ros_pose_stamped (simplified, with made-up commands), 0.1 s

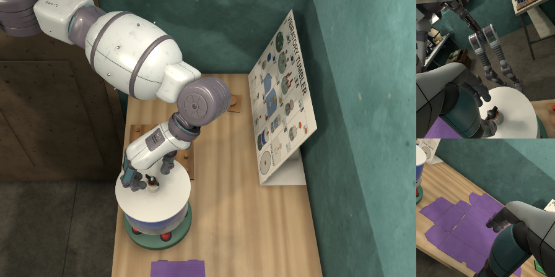R 563 -149 207, 0 -1 -100, 100 0 0, 119, tips 21 -14 152, 30 130 154, 6 130 154. L 699 212 253, 1 -1 -100, 93 38 0, 40, tips 22 -28 154, 33 -89 155, 9 -89 154. Base. Camera 756 -258 1098, 7 55 -83, 100 -8 3
right_pose: {position: {x: 0.5632, y: -0.1487, z: 0.2073}, orientation: {x: 0.709, y: 0.706, z: -0.002, w: 0.002}}
right_gripper: {position: 0.1190}
right_thumb: {thumb_x: 0.0214, thumb_y: -0.0136, thumb_z: 0.1519}
right_index: {index_x: 0.0299, index_y: 0.1296, index_z: 0.1536}
right_middle: {middle_x: 0.0058, middle_y: 0.1303, middle_z: 0.1545}
left_pose: {position: {x: 0.6985, y: 0.2121, z: 0.2528}, orientation: {x: 0.559, y: 0.829, z: -0.002, w: 0.006}}
left_gripper: {position: 0.0404}
left_thumb: {thumb_x: 0.0218, thumb_y: -0.0278, thumb_z: 0.1536}
left_index: {index_x: 0.0333, index_y: -0.0886, index_z: 0.1547}
left_middle: {middle_x: 0.0087, middle_y: -0.0886, middle_z: 0.1544}
base: {forward: 0.0000, left: 0.0000, turn_left: 0.000}

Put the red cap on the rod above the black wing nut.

right_pose: {position: {x: 0.5631, y: -0.1486, z: 0.2071}, orientation: {x: 0.709, y: 0.706, z: -0.003, w: 0.002}}
right_thumb: {thumb_x: 0.0212, thumb_y: -0.0135, thumb_z: 0.1519}
right_index: {index_x: 0.0300, index_y: 0.1295, index_z: 0.1536}
right_middle: {middle_x: 0.0057, middle_y: 0.1302, middle_z: 0.1545}
left_pose: {position: {x: 0.6986, y: 0.2121, z: 0.2644}, orientation: {x: 0.559, y: 0.829, z: -0.002, w: 0.005}}
left_gripper: {position: 0.0406}
left_thumb: {thumb_x: 0.0224, thumb_y: -0.0275, thumb_z: 0.1537}
left_index: {index_x: 0.0333, index_y: -0.0890, index_z: 0.1546}
left_middle: {middle_x: 0.0092, middle_y: -0.0891, middle_z: 0.1545}
base: {forward: -0.0001, left: 0.0000, turn_left: 0.000}
